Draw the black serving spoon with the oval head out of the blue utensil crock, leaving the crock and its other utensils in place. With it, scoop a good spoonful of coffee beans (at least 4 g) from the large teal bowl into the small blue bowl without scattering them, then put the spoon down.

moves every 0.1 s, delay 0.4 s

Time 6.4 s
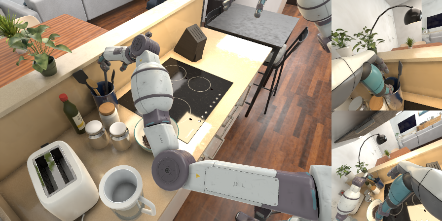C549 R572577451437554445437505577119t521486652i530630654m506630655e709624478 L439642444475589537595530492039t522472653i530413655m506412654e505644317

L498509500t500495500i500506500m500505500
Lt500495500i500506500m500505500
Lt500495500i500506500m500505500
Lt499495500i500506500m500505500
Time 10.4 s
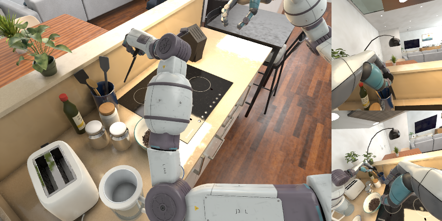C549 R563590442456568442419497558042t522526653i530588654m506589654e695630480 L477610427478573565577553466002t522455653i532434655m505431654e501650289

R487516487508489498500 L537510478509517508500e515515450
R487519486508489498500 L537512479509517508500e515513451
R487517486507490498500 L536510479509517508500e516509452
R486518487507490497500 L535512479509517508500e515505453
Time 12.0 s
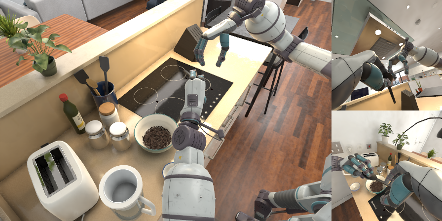C549 R543622420494591459400496505044t521526654i530590655m506591655e660640479 L537624392530531590505594466002t520455653i527433655m505432654e516652225

R499518492 L500501500500502500500t505467486i502525489m501509496
R499512494
R500506497
hold
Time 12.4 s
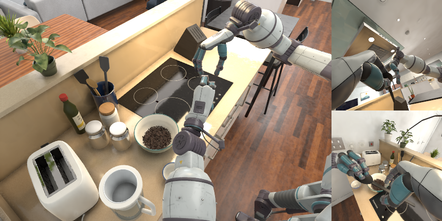C549 R543631417495591459400496504044t521526654i530590655m506591655e660644478 L542625389535529589500595469002t520455653i527433655m505432654e515649223

hold
hold
R496504505498500500500t500504500i500498500m500497500
R493506509497500500500t500507500i500495500m500494500
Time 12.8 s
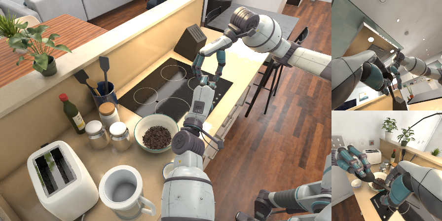C549 R543633415495591459400496504044t521526654i530590655m506591655e661646477 L542625389536529589499595469002t521454653i529433655m505432655e515648223

R495505507
R498501503t500506500i500495500m500494500
R500500500t500505500i500495500m500494500
Rt500505500i500495500m500494500
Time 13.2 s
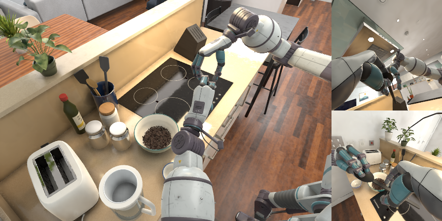C549 R541634417495590457400496504039t521529654i530588655m506588655e661647477 L541625389536529588499595469002t521454653i529433655m505432655e515648223

Rt500505500i500495500m500494500 Li500526488m501510495
Rt500505500i500495500m500494500
Rt500505500i500495500m500494500
Rt500505500i500495500m500494500
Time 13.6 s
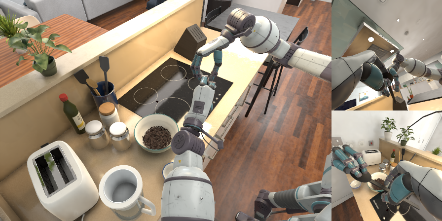C549 R541634418495590457400496504023t522536654i529581655m506580655e661647477 L541625389536529588499595469002t521454653i529433655m505432655e515648223

Rt500505500i500495500m500498499
Rt500503500i500494500
Rt500500499i500497500
Rt501513496i500492497m500493498
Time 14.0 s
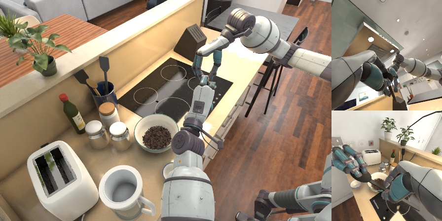C549 R541635418495590457400496504012t522542654i529575655m506574656e661647477 L542625389536529588499595469002t521455653i529433655m505432655e515648223

Rt502526490i500485493m500489496
Rt504535485i500479491m501487495
hold
hold
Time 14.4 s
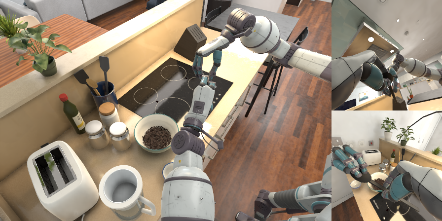C549 R541634418495590457400496504009t522543653i530573655m506572654e661647477 L542625389536530588499595469002t521455653i529433655m505432655e515648223

Rt503532486 Lt502483495i500514495m501505498
Lt499500500i500501500m500501500
Lt500501500i500499500m500499500
hold
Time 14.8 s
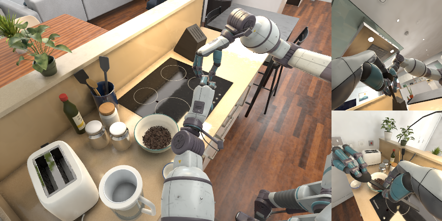C549 R541635418495590457400496504007t522545653i531572654m506572655e661647477 L541625389536529588499595469002t521455653i529433655m505432655e515648223

Lt500500499i500499499m500499499
Lm500499499
Lt500504499i500495499m500495499
Lt500508500i500488500m500491500
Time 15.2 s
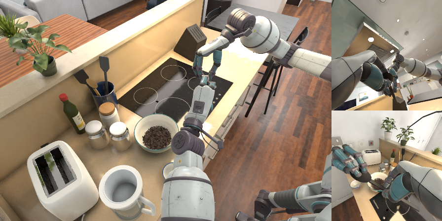C549 R541635418495590457400496504007t522545653i531572654m506572655e661647477 L541625389536529588499595469006t521457654i529431656m505430655e515648223

Lt501511500i500486499m500490500
Lt501510501i500488500m501490501
Lt501510500i501491500m501490500
Lt500510500i501491500m500490500
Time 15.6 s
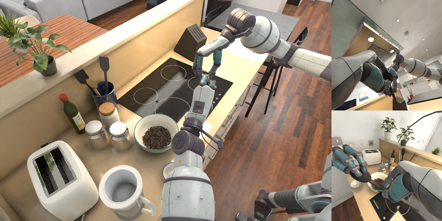C549 R541635418495590457400496504007t522545653i532572654m506572655e661647477 L541625389536529589499595469018t521462653i529424655m505423654e515648223

Lt500506500m500493500
hold
hold
Rt504532486i498479491
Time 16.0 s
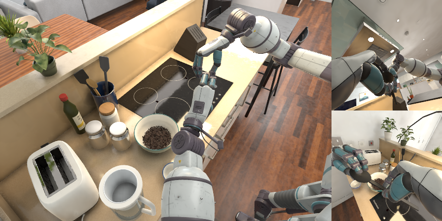C549 R541635418495590457400496504007t522545653i532572654m506572655e661647477 L541625389536529589499595469043t521474653i530411654m506411654e515648223

hold
hold
hold
hold
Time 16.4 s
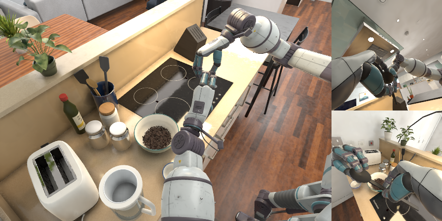C549 R541635418495590457400496504007t522544653i532572654m506572655e661647477 L541625389536529589499595469047t521476653i530409654m506409655e515648223

L500499497
L500497493
L501494486
L501491480
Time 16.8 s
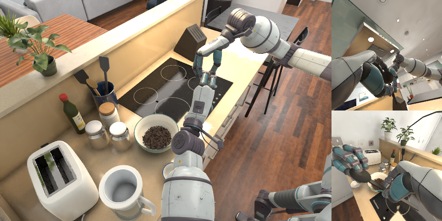C549 R541635418495590457400496504007t522544653i532572654m506572655e661647477 L541625389536529589499595469047t521476653i530409654m506409655e515648223

R498501499502500500500 L498487474
R493503499505500499500 L492482470500502500500
R487506498510502498500 L481477470500505500500
R480510498515503498500 L467475476500508500500
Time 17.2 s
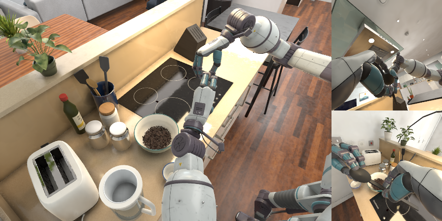C549 R541635418495590457400496504007t522544653i532572654m506572655e661647477 L541622383536529589499595469047t521476653i530409654m506409655e517645218

R477512497518503498500 L457473482500510499500
R475513498519503498500 L453473486500511499500
R476512497520503498500 L453472486500511500500
R477512496520503498500 L455472486500510500500
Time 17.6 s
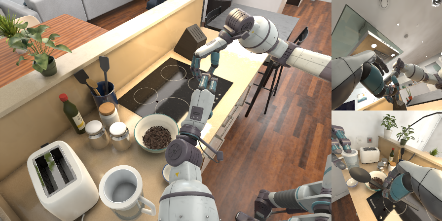C549 R535638418497596472400498506007t522544653i532572654m506572655e655644476 L532613372543530586496595469047t521476653i530409654m506409655e519631208

R477511496520503498500 L456472485500510500500
R477512497519504498500t505532486 L456473486500510500500
R476513497519504498500 L455473487500511500500
R476514497519503498500 L454473487500511499500
